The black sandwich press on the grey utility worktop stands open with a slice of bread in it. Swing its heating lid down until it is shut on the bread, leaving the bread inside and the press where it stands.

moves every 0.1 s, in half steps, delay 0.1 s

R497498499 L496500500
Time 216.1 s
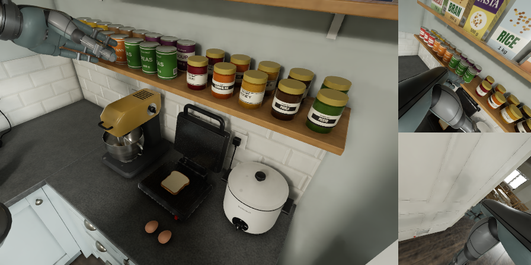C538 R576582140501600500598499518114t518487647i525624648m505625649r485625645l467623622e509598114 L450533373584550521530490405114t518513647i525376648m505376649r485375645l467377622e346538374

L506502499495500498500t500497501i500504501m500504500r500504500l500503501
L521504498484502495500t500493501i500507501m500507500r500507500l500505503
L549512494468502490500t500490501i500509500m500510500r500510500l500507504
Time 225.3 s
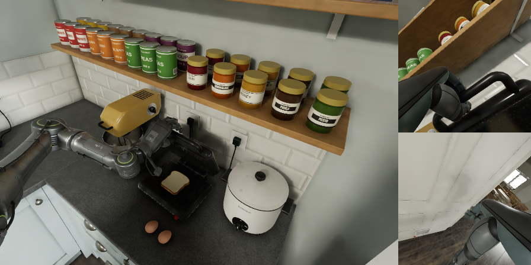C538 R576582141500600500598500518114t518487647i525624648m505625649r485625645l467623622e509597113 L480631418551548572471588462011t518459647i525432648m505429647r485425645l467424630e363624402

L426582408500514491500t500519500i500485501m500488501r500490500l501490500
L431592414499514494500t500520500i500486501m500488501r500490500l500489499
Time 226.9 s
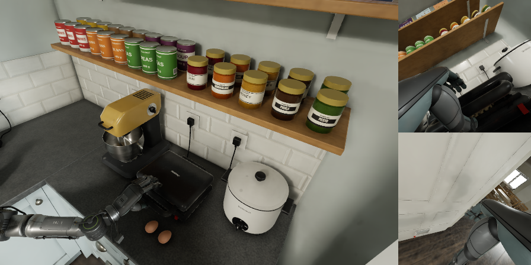C538 R576582140500600500598499518114t518487647i525624648m505625649r485625645l467623622e509598114 L459687389561554558465584459076t518492648i525398649m505398649r485397645l467395630e331678347

L498506501
Lt500501500
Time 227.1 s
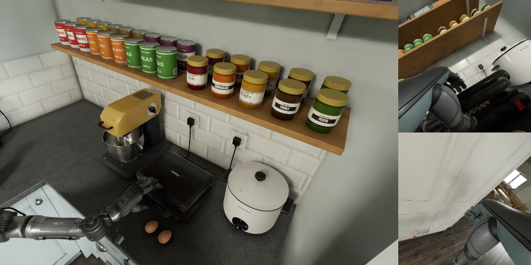C538 R576582140500600500598499518114t518487647i525624648m505625649r485625645l467623622e509598114 L460689389561555557464583458075t518490648i525397649m505397649r485397645l467395630e331678347

hold
hold
hold
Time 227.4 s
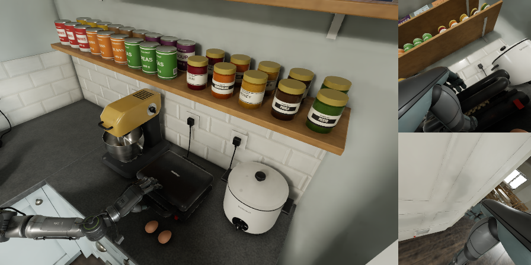C538 R576582140500600500598499518114t518487647i525624648m505625649r485625645l467623622e509598114 L460689389561555557464583458076t517491648i525397649m505397649r485397645l467395630e331678347

hold
L499502503
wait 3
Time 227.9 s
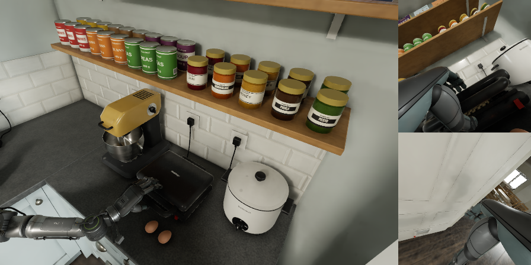C538 R576582140500600500598499518114t518487647i525624648m505625649r485625645l467623622e509598114 L460689389561555557464583458076t517491648i525397649m505397649r485397645l467395630e331678347

L491498496t500502500i500498500m500499500r500498500l500499500
L485492490l501500501
L472486477501498502500m500499500
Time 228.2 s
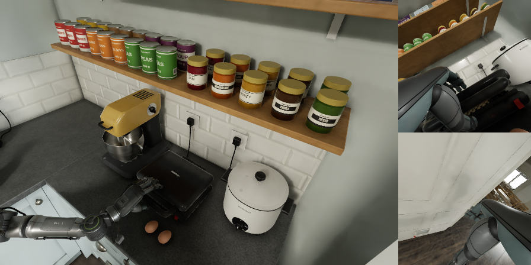C538 R576582140500600500598499518114t518487647i525624648m505625649r485625645l467623622e509598114 L459689389561555557464583458078t517492648i525396649m505396649r485396645l467394630e330678347

L460476464t500502500i500499500m500498500r500498500l500498500
L444468451t500505500i500495500m500495500r500495500l499494498
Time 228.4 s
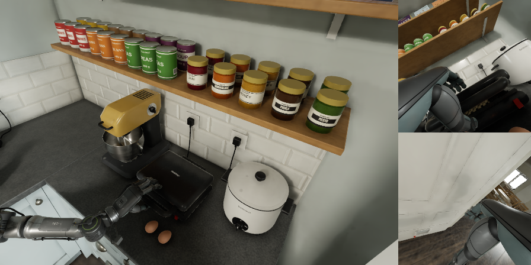C538 R576582140500600500598500518114t518487647i525624648m505625649r485625645l467623622e509598114 L458689388561556557463583458079t517493648i525396649m505396649r485395645l468395630e329677346

L429460440501500497500t501508500i500492500m500492500r500492500l499491497
L417456433503502496500t501509500i500491500m500492500r500491500l499492497
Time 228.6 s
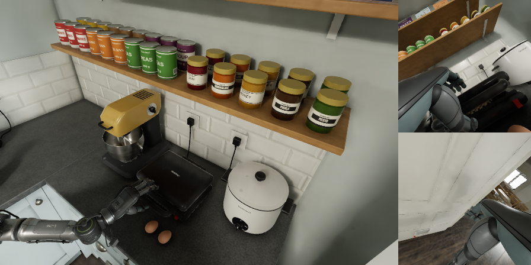C538 R576582140500600500598499518114t518487647i525624648m505625649r485625645l467623622e509598114 L453686384560556558463583458086t517496648i525392649m505392649r485392645l467390629e323676340

L410454430505504493500i500495500
L410458435507504492500t500503500
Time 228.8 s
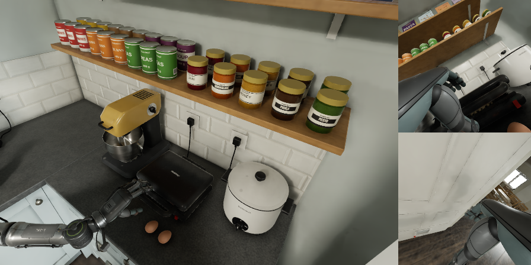C538 R576582140500600500598499518114t518487647i525624648m505625649r485625645l467623622e509598114 L449684380560555558464583458095t518500648i525387649m505388649r485387645l467387627e320675337

L419462441507504492500
L435472455505502493500
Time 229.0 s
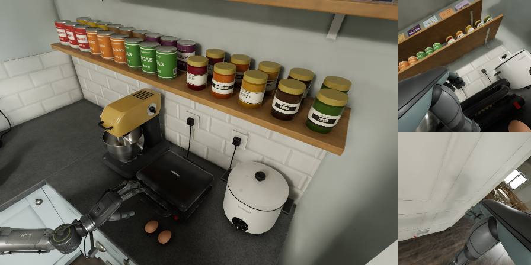C538 R576582140500600500598499518114t518487647i525624648m505625649r485625645l467623622e509598114 L442680375562553558465585460100t518503648i525386649m505386649r485385645l467384626e313671330

L453480468
L472488481503502496500
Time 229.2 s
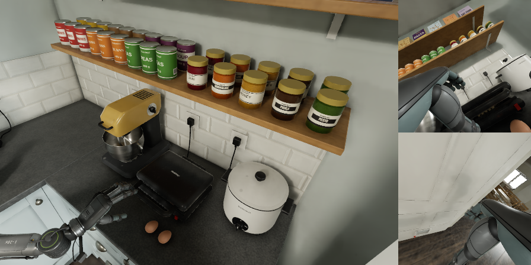C538 R576582140500600501598499518114t518487647i525624648m505625649r485625645l467623622e509598114 L436677370563550559467586462100t518504648i525386649m505386649r485384645l467384626e306667322

hold
hold
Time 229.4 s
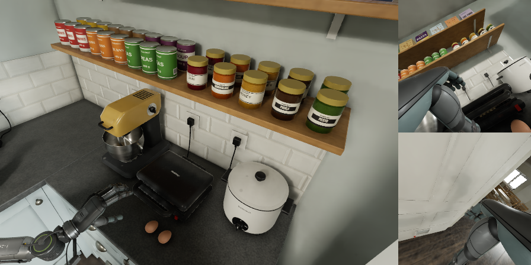C538 R576582140500600501598499518114t518487647i525624648m505625649r485625645l467623622e509598114 L434676368564550559467587462100t518504648i525386649m505386649r485384645l467384626e305666320

hold
hold
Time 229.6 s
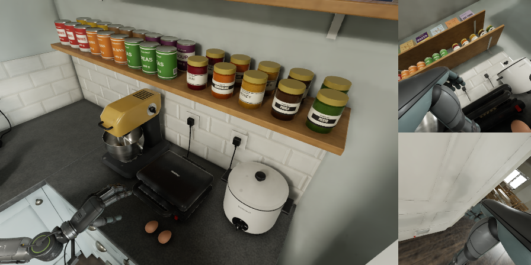C538 R576582140500600500598499518114t518487647i525624648m505625649r485625645l467623622e509598114 L433676368564549559467587463100t518504648i525386649m505386649r485384645l467384626e305666319

hold
hold
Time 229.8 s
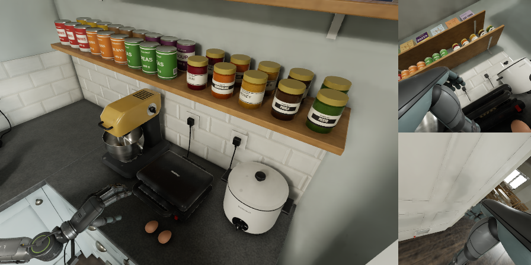C538 R576582140500600500598499518114t518487647i525624648m505625649r485625645l467623622e509598114 L433676368564549559467587463100t518504648i525386649m505386649r485384645l467384626e305665319

hold
hold
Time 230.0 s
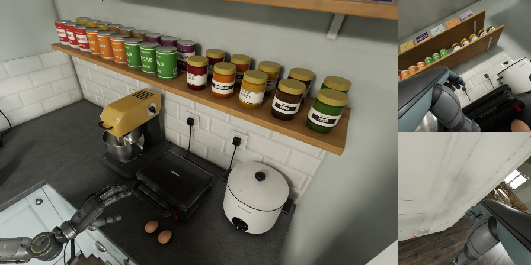C538 R576582140500600500598499518114t518487647i525624648m505625649r485625645l467623622e509598114 L433676368564549559467587463100t518504648i525386649m505386649r485384645l467384626e305665319

hold
hold
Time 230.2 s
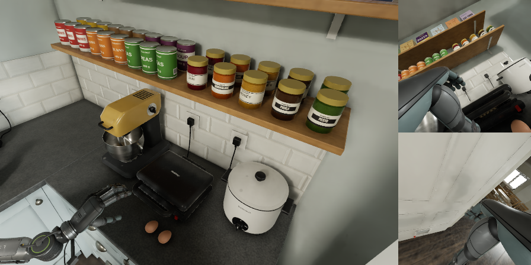C538 R576582140500600500598499518114t518487647i525624648m505625649r485625645l467623622e509598114 L433676368564549559467587463100t518504648i525386649m505386649r485384645l467384626e305665319

hold
hold
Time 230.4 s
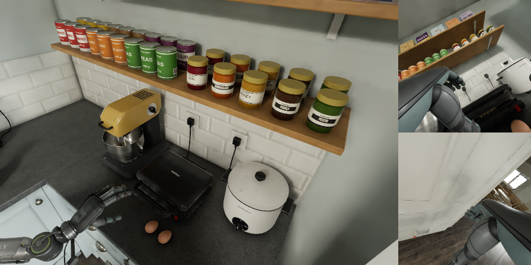C538 R576582140500600500598499518114t518487647i525624648m505625649r485625645l467623622e509598114 L433676368564549559467587463100t518504648i525386649m505386649r485384645l467384626e305665319

done
